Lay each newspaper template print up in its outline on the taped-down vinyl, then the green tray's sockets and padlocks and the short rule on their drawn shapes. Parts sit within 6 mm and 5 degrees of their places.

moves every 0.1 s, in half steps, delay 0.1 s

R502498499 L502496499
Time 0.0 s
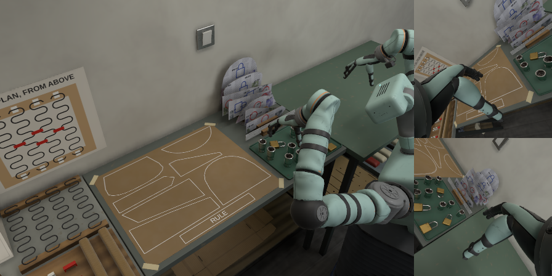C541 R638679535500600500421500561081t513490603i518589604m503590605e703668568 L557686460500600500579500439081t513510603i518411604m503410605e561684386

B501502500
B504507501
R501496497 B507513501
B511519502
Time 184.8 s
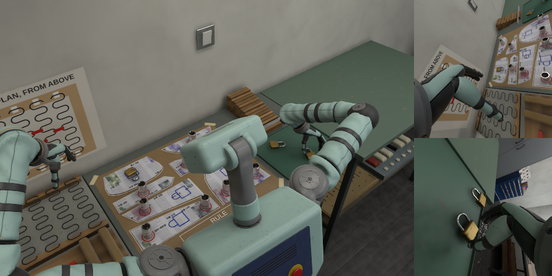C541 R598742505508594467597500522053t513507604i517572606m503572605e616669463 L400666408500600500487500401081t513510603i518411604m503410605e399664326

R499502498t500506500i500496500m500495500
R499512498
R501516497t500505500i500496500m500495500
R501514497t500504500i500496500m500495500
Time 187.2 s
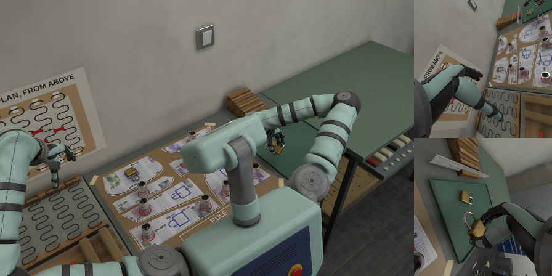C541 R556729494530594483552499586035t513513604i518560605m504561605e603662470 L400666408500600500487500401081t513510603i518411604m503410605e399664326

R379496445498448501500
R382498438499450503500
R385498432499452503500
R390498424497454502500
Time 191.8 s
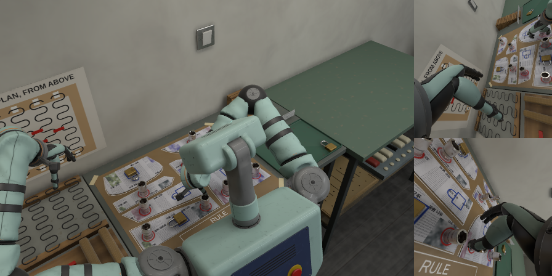C541 R491728450532594511468500595053t513506605i518572606m504572605e533653469 L400666408500600500487500401081t513510603i518411604m503410605e399664326

R597498585501534497500e606506537
R598496584502532499500e610512527
R601498581502532499500e615516520
R603498577502530499500e618518509
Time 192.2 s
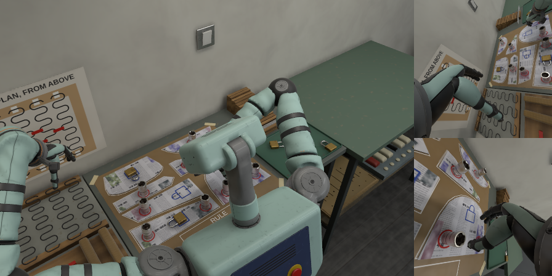C541 R511727469533594502493500600053t513506605i518572606m504572605e558653477 L400666408500600500487500401081t513510603i518411604m503410605e399664326

R608498572501528497500e619522499
R609498567501528497500
R612498563502528499500
R615498561502528499500
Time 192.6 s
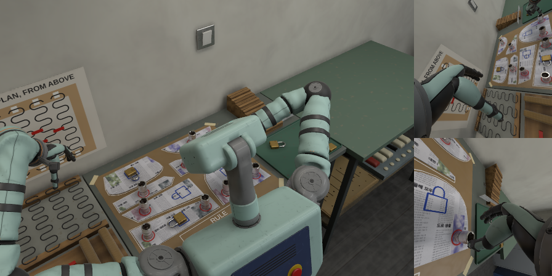C541 R537727486533594494517501599053t513506605i518572606m504572605e591659475 L400666408500600500487500401081t513510603i518411604m503410605e399664326

R618498557501528497500
R617496553501528497500
R620496549502528499500
R621496544502530499500
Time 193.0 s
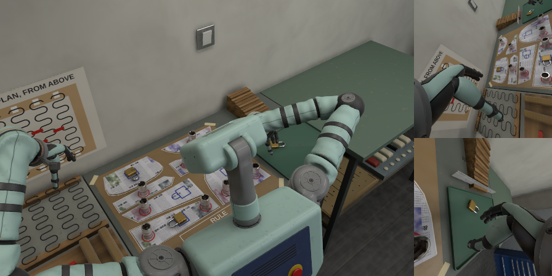C541 R559727497531594487535501594053t513506605i518572606m504572605e608664467 L400666408500600500487500401081t513510603i518411604m503410605e399664326

R624496540501530497500
R624496540501532497500
R623496538502532496500
R625496537502534496500
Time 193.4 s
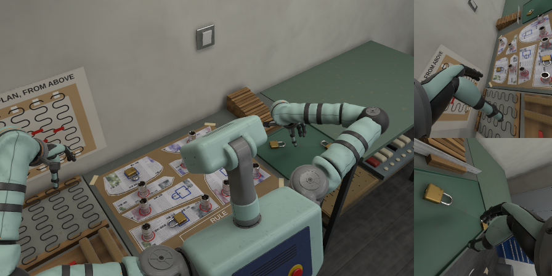C541 R585727506527594480556501583053t513506605i518572606m504572605e622669456 L400666408500600500487500401081t513510603i518411604m503410605e399664326

R625498537502534499500
R624498536502534499500e511510487
R601518528501528497500
R567550517501518497500
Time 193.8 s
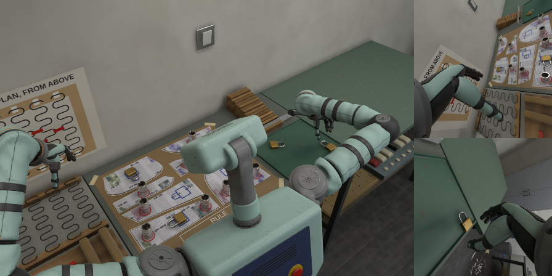C541 R612727515521594474575501566053t513506605i518572606m504572605e627671449 L400666408500600500487500401081t513510603i518411604m503410605e399664326

R534560508501510497500
R513554499
R505538497
R501520497
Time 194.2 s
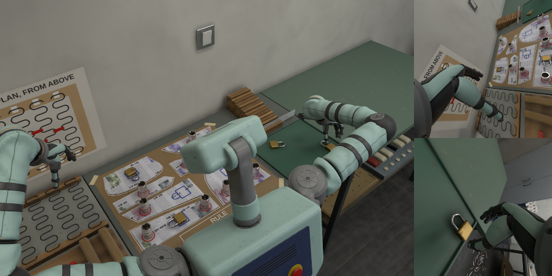C541 R621739517520594471581501559053t513506605i518572606m504572605e625671452 L400666408500600500487500401081t513510603i518411604m503410605e399664326

R501508497
hold
hold
R499498498
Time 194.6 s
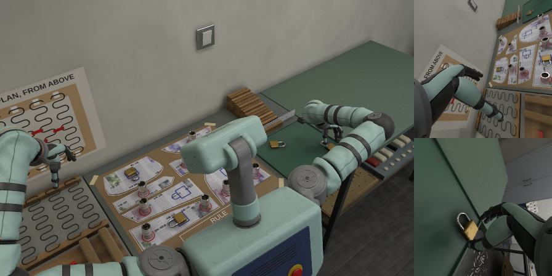C541 R621742517520594472581500559053t513506605i518572606m504572605e625671453 L400666408500600500487500401081t513510603i518411604m503410605e399664326

R499508498t500505500i499496500m499495500
R499516498502502499500
R497516499t500505500i500496500m500495500
R499512498t500504500i500496500m500495500
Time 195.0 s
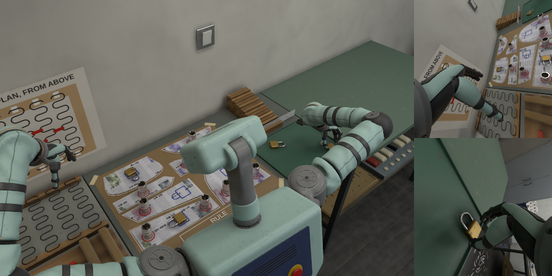C541 R620745517520594472581500558046t513510605i517569606m503568605e624671454 L400666408500600500487500401081t513510603i518411604m503410605e399664326

R501508497t500504500i500495500m500495500
R501506497t500504500i500495500m500495500
Rt500499500i500494500m500495500
Ri500494500m501500500
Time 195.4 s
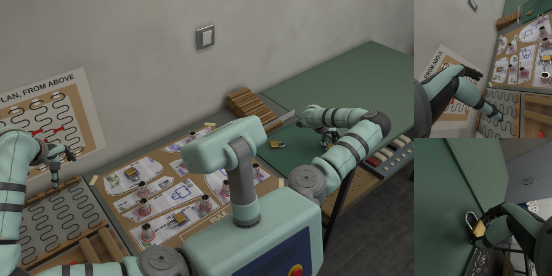C541 R620747517520594472581499558038t513513605i518563606m503563605e623671455 L400666408500600500487500401081t513510603i518411604m503410605e399664326

Rt500504500i500497500m500499500
Rt501513498i500495498m500498499
Rt502521496i500491497m500494498
Rt502521496i500489497
R500492500i499487497m500493498
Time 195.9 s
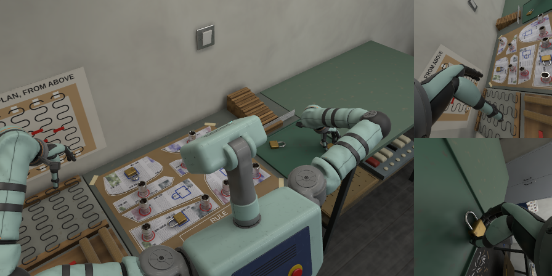C541 R620747517520594472581500558035t513514604i518562605m504562605e623671455 L400666408500600500487500401081t513510603i518411604m503410605e399664326

R499466498t501520496
R494434497500498500500
R467414486500490500500
R436414476500480500500
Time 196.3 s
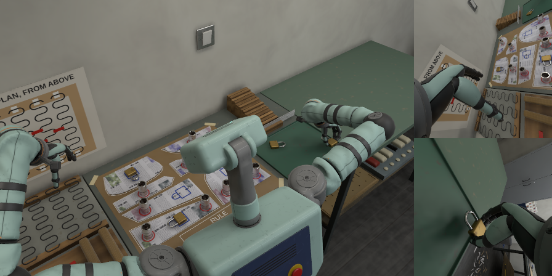C541 R619738517520594473580500560035t513514604i517562605m503562605e625671453 L400666408500600500487500401081t513510603i518411604m503410605e399664326

R406444468500472500500
R385476464500468500500
R379492461497466499500
R378498459497464499500
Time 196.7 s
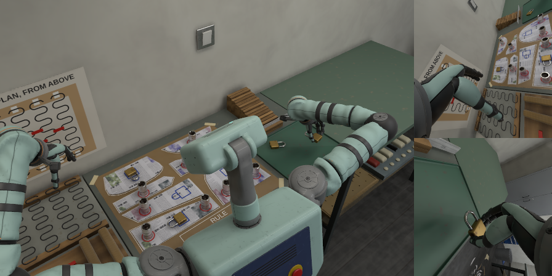C541 R594728509527594479563499578035t513514605i517562605m503562605e624669453 L400666408500600500487500401081t513510603i518411604m503410605e399664326

R378498459498464501500
R377496457498464501500e445480552
R377498457498466501500
R379496456499466503500
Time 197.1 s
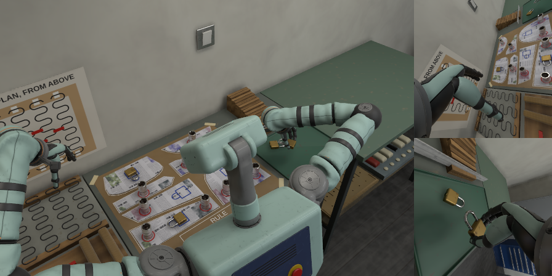C541 R570728502532594486542499591035t513514605i517562605m503562605e617667461 L400666408500600500487500401081t513510603i518411604m503410605e399664326

R378498452498464501500
R378496452498464501500
R380498451499466503500
R380498451499466503500
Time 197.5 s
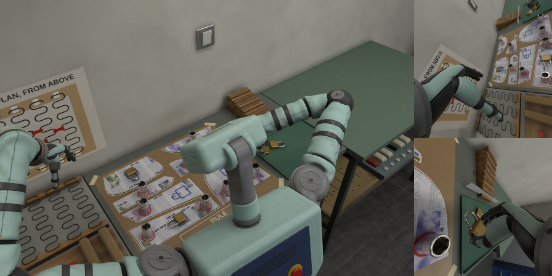C541 R541729492534594496513499599035t513514605i517562605m503562605e593661475 L400666408500600500487500401081t513510603i518411604m503410605e399664326

R381498448498466501500
R382498445498464501500
R383496444499464503500
R385496443499464503500
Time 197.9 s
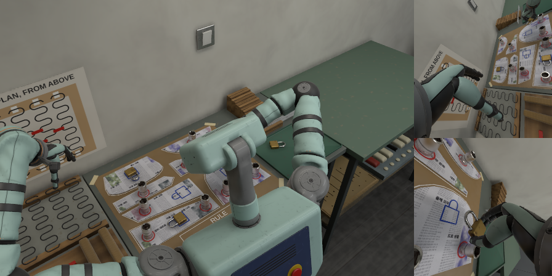C541 R518729482535594504490499599035t513514605i517562605m503562605e573658479 L400666408500600500487500401081t513510603i518411604m503410605e399664326

R387498442498462501500
R387500442498462501500
R385498443499462503500t500520495
R388500444499462503500e414532487
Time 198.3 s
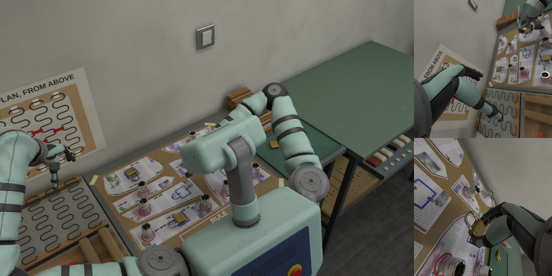C541 R489728469532593515460500591035t513514604i517562605m503562605e544658476 L400666408500600500487500401081t513510603i518411604m503410605e399664326

R400512449499466503500e422548489
R415528459499470503500e434552489
R446548473499480503500e454558496
R475560484499490503500
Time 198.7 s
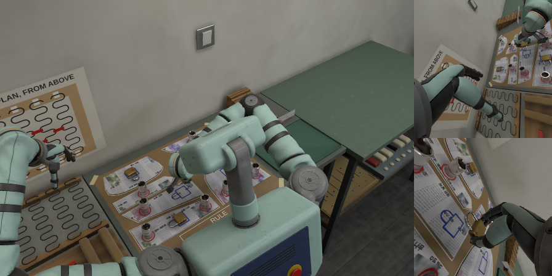C541 R471733462529593521442500582035t512515604i517562605m503562605e532665474 L400666408500600500487500401081t513510603i518411604m503410605e399664326

R493560492
R501550497499498503500
R503534498
R503518498
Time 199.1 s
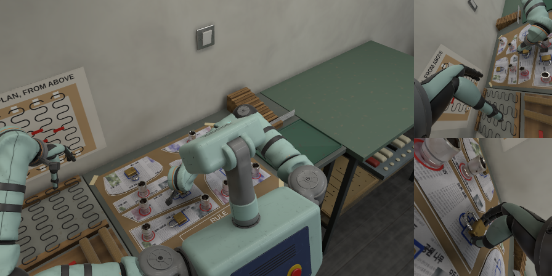C541 R469746460528594521440500580035t512515604i517562605m503562605e527675474 L400666408500600500487500401081t513510603i518411604m503410605e399664326

R502506499
hold
hold
hold
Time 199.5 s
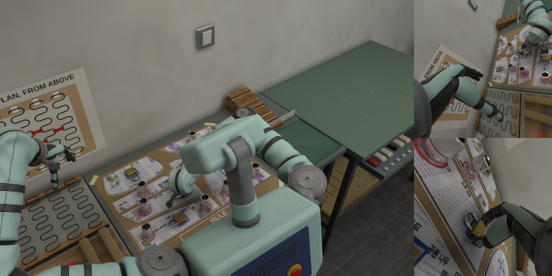C541 R469748460527594521440500580035t512515604i517562605m503562605e527678474 L400666408500600500487500401081t513510603i518411604m503410605e399664326

hold
hold
R504496500
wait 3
Rt500510498i500493499m500496499
Rt500501500i500499500m500499500
Rt500499500i500501500m500501500
Rt500499500i500502500m500502500
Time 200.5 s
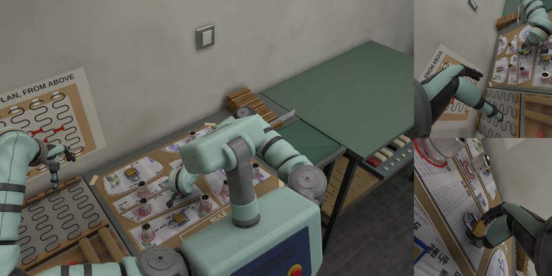C541 R469748460527594521440500580037t512513604i517562605m503562605e527678475 L400666408500600500487500401081t513510603i518411604m503410605e399664326

Rt500499500i500502500m500503500
Rt500498500i500503500m500503500
Rt500493500i500508500m500508500
Rt500494500
Rt500496500
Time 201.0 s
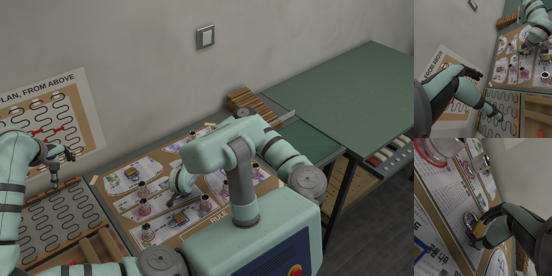C541 R469747460527594521440500580051t512507604i517570605m503570605e527678475 L400666408500600500487500401081t513510603i518411604m503410605e399664326

hold
Rt501500500
hold
R503480498
R504450500
R517424509498502501500
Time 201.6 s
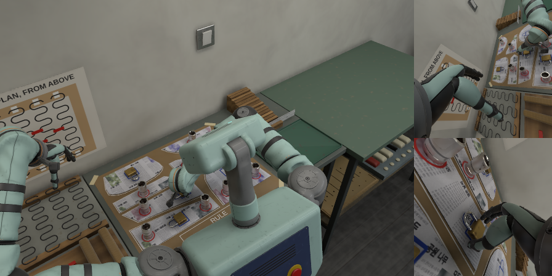C541 R469746460527594521440500580053t513506604i517572605m503572605e527676474 L400666408500600500487500401081t513510603i518411604m503410605e399664326

R542410525498506504500
R569424544497512506500
R594460560495516507500e612486535
R607484571493518508500e631510536
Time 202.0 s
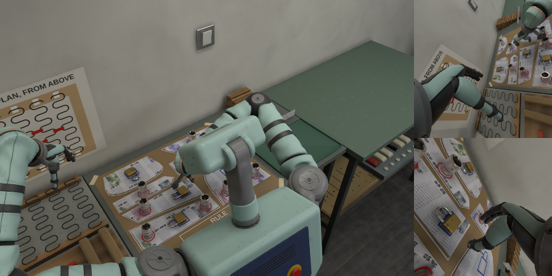C541 R477730466525595518444499583053t513506604i517572605m503572605e540664477 L400666408500600500487500401081t513510603i518411604m503410605e399664326

R611494575493518508500
R612494572495518507500
R611494570495518507500
R611494570496518509500
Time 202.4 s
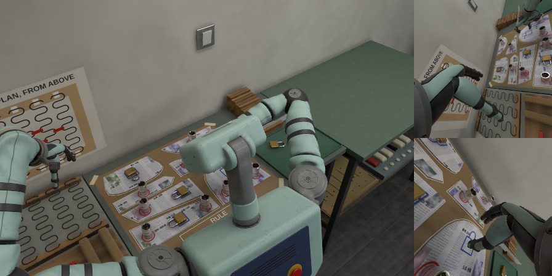C541 R503728483519598510456500590053t513506604i517572605m503572605e579667482 L400666408500600500487500401081t513510603i518411604m503410605e399664326

R611496570496518509500
R609494571496518509500
R609494571496518509500
R608494570499518510500
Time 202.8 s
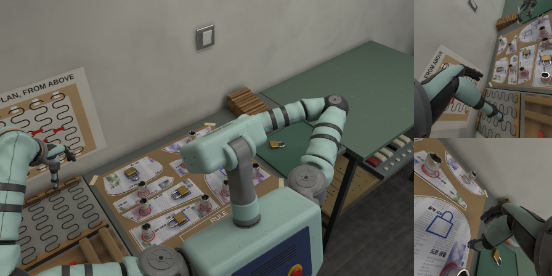C541 R527727499512599504469500595053t513506604i517572605m503572605e607669471 L400666408500600500487500401081t513510603i518411604m503410605e399664326

R608494570499518510500
R608494570499518510500
R607496568499518510500
R593512558499516510500
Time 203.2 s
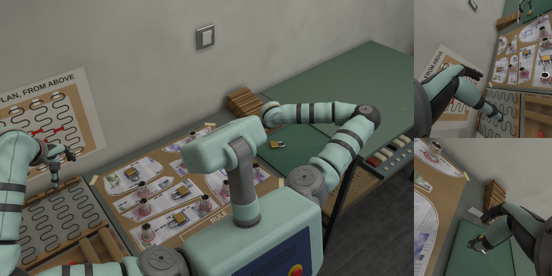C541 R548726513505600501480500598053t513506604i517572605m503572605e619669460 L400666408500600500487500401081t513510603i518411604m503410605e399664326

R564542540499512507500
R535560521
R513556506
R502542499
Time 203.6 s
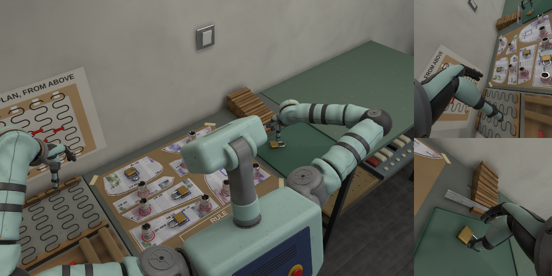C541 R563736523500600499489501599053t513506604i517572605m503572605e622669456 L400666408500600500487500401081t513510603i518411604m503410605e399664326

R500524496
R501510497
hold
hold
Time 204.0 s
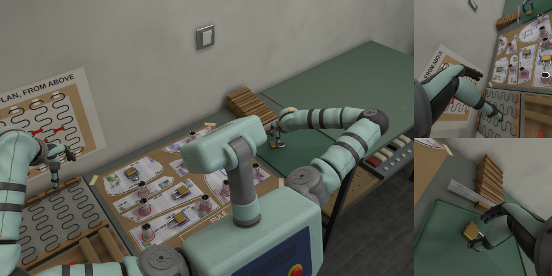C541 R563742522500600500489500599053t513506604i517572605m503572605e622670457 L400666408500600500487500401081t513510603i518411604m503410605e399664326

hold
hold
R499496498
R498496497
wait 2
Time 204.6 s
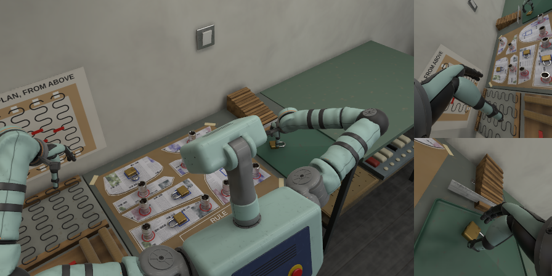C541 R563742522500600500489500599053t513506604i517572605m503572605e622670457 L400666408500600500487500401081t513510603i518411604m503410605e399664326

hold
R499508498500504500500t500506500i500495500m500495500
R498516497501506502500
R500516496i500495500m500495500
R501514497500502500500t500504500i500495500m500495500
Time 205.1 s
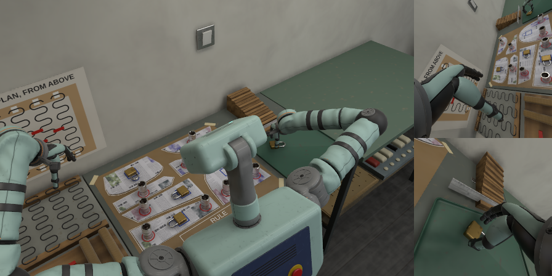C541 R562744522500600500491500600046t513510604i517568605m503569605e621671458 L400666408500600500487500401081t513510603i518411604m503410605e399664326

R502510499t500504500i500495500m500495500
R502506499t500504500i501495500m500495500
R501502497t499500500i501500500m501500500
Rt500506499i500496499m500498499
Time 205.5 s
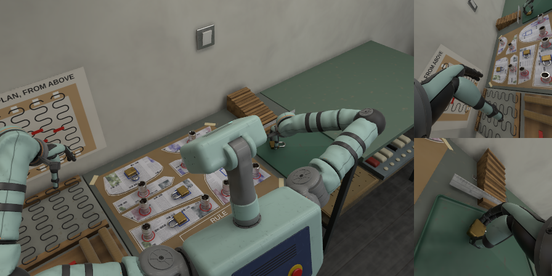C541 R562747522500600500492500600038t513513604i517564605m503564605e620671459 L400666408500600500487500401081t513510603i518411604m503410605e399664326

Rt501514498i499492499m500496499
Rt502519496i499488497m500493498
hold
Rt502519496i500487497m500492498
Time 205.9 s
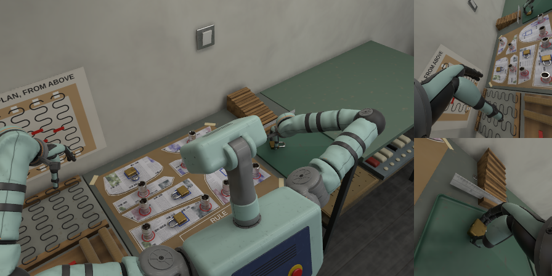C541 R562747522500600500492500600035t513515604i517563605m503563605e620671459 L400666408500600500487500401081t513510603i518411604m503410605e399664326

R502492499
R501466497500498500500
R495434496500494500500m500493499
R482414485500478500500
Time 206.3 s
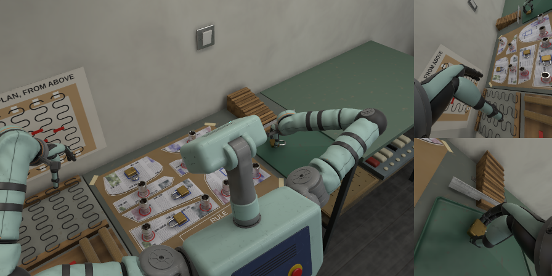C541 R562742522500600500491500600035t513515604i518562605m503563605e621671458 L400666408500600500487500401081t513510603i518411604m503410605e399664326

R466414473500458500500
R452444465500442500500
R443476461500432500500
R441492460500430500500
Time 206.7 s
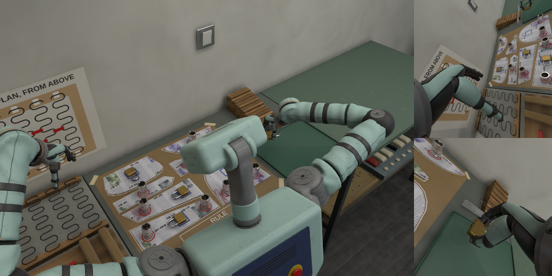C541 R554729516501600500457500590035t513515604i518562605m503563605e624668453 L400666408500600500487500401081t513510603i518411604m503410605e399664326

R442496459498430501500
R442498459499428503500
R441496457501428502500
R441496457500428500500
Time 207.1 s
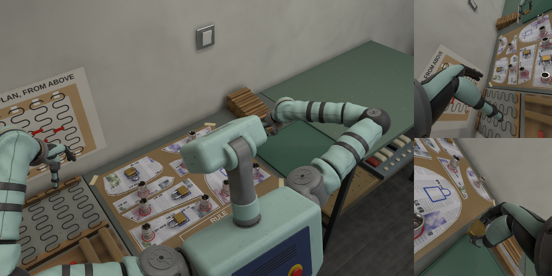C541 R539728506500600501413500550035t513515604i518562605m503563605e621669457 L400666408500600500487500401081t513510603i518411604m503410605e399664326

R442498459498428501500e464506541
R440498458498428501500e457504545
R441496457500428500500
R441498457500430500500
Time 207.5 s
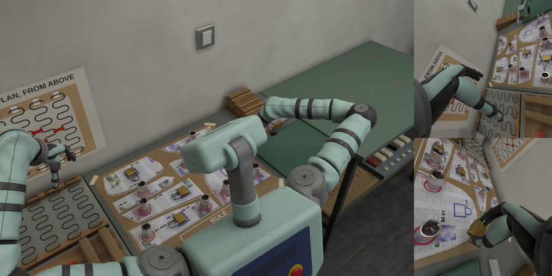C541 R527729497501600501400501497035t513515604i518562605m503563605e613670466 L400666408500600500487500401081t513510603i518411604m503410605e399664326

R442498459498430501500
R445508460498432501500
R449522462500438500500
R466544473500458500500e444522534
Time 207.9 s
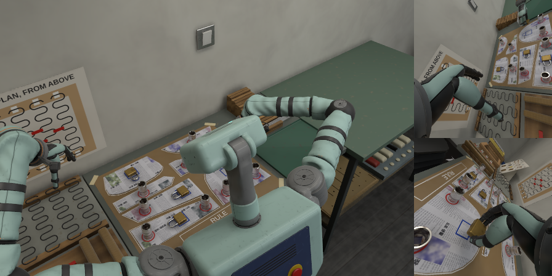C541 R515730490500600500412500453035t513515604i518562605m503563605e603673474 L400666408500600500487500401081t513510603i518411604m503410605e399664326

R485560486500480500500
R497558495
R501548497
R503530498
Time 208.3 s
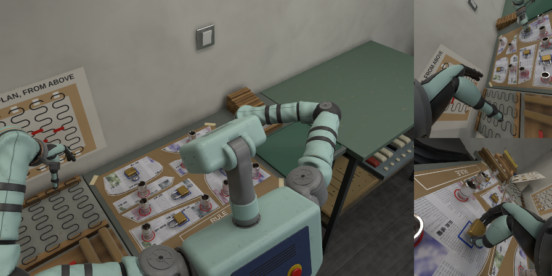C541 R512743488501600500420500440035t513515604i518562605m503563605e595678479 L400666408500600500487500401081t513510603i518411604m503410605e399664326

R502516499
hold
hold
hold
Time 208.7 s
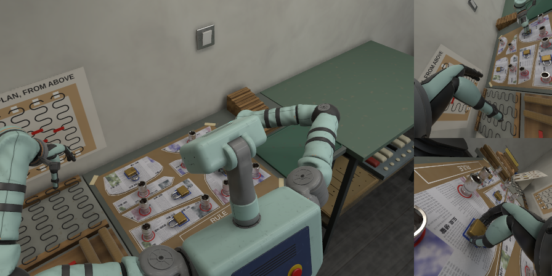C541 R512747488500600500419500441035t514515604i518562605m503563605e594681480 L400666408500600500487500401081t513510603i518411604m503410605e399664326

hold
hold
R502498499
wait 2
R502498499t500515497i499491498m501495498
Rt500505500i500497500m500498500
Rt500499500i500501500m500501500
Rt500499500i500501500m500501500
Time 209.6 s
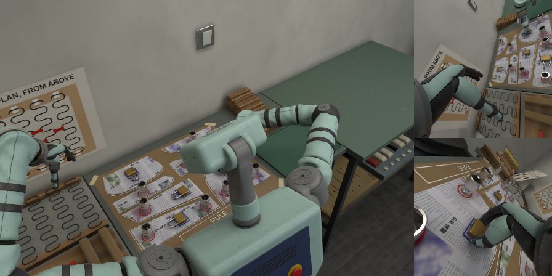C541 R512747488500600500419500441037t513514605i518563605m503563605e594681480 L400666408500600500487500401081t513510603i518411604m503410605e399664326

Rt500498500i500502500m500502500
Rt500498500i500502500m500502500
Rt500495500i500506500m500506500
Rt500491500i500509500m500510500
Rt499493500i500508500
hold
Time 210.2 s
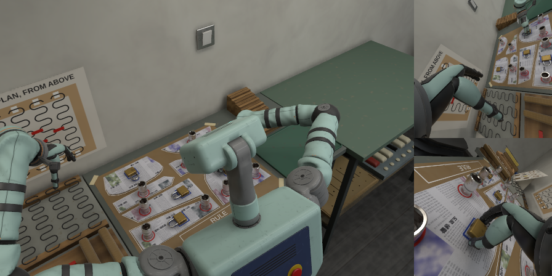C541 R512747488500600500419500441049t513508605i518570605m503570605e594681480 L400666408500600500487500401081t513510603i518411604m503410605e399664326

R502498499
hold
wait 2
R502466499t500505500i500494500m500494500
R505434502500502500500t500511500i500488500m500489500
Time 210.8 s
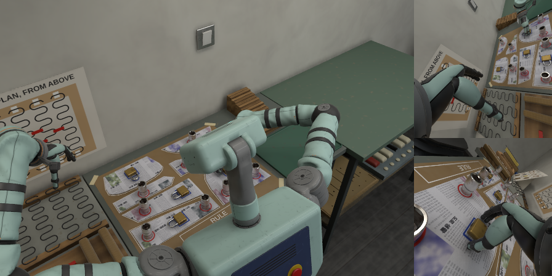C541 R512747488500600500419500441058t513504605i518574605m503575605e594681480 L400666408500600500487500401081t513510603i518411604m503410605e399664326

R521418520500514500500t500511500i500487500m500488500
R539416545500530500500t500510500i500488500m500488500
R559442568498546501500t500510500i500495500m500489500
R574474587498558501500t500509500i500495500m500494500
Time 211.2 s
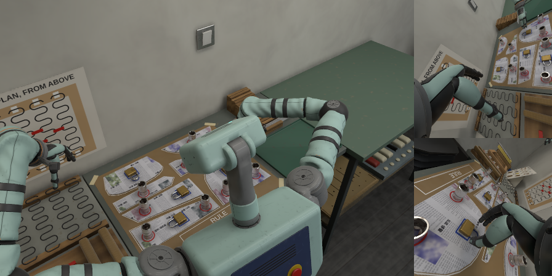C541 R518730495500600500411500455031t513516605i518559605m503560606e603674474 L400666408500600500487500401081t513510603i518411604m503410605e399664326

R581490594500562500500t500504500i500496500m500496500e541488470
R581494594502562499500i500499500e530490476
R580494593502564499500t500506498i500497499m500497499e523492480
R580494593502564499500t500502500i500499500m500499500e517498486
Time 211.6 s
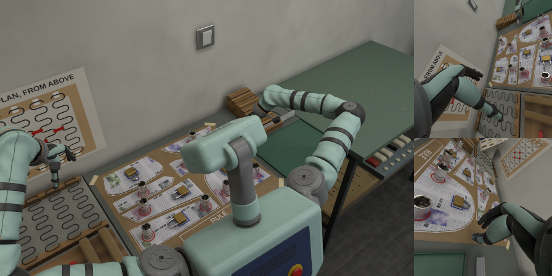C541 R533728513500600499400500494021t513522605i518556605m503555606e610672469 L400666408500600500487500401081t513510603i518411604m503410605e399664326

R580494593502564499500t500504499i500497499m500499499
R581496594502564499500t501507498i500495499m500498499
R579494595502564499500t500499500i500500501m500501500
R577496592502562499500i500502501
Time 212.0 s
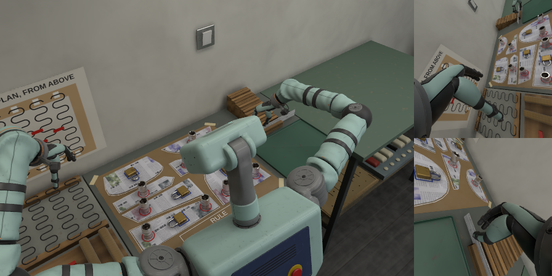C541 R551727534499600499409500542013t513527604i518553604m503553605e613672466 L400666408500600500487500401081t513510603i518411604m503410605e399664326

R570502582503556498500
R557508569503546498500
R536522544502530499500
R519532521502516499500
